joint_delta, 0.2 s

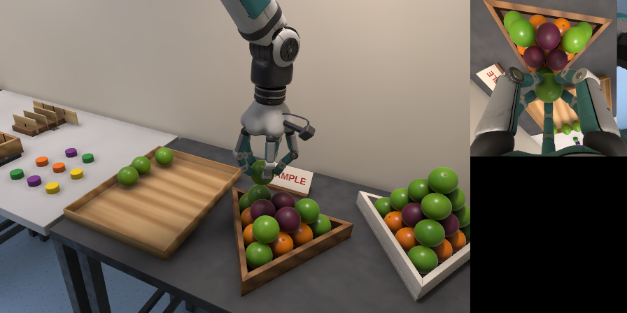R joints 2 51 88 1 41 -130, 657 -22 1022, 0 1 -100, -61 79 1, 45, tips 0 -30 146, 29 -9 146, 18 25 146, -18 25 146, -29 -9 146. Torso joints 892. Base. Camera 194 -467 1404, 57 66 -49, 77 -64 4

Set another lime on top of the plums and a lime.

R538522447497530465485t500511496i485504494m492488493r509488494l514505494 B500500500
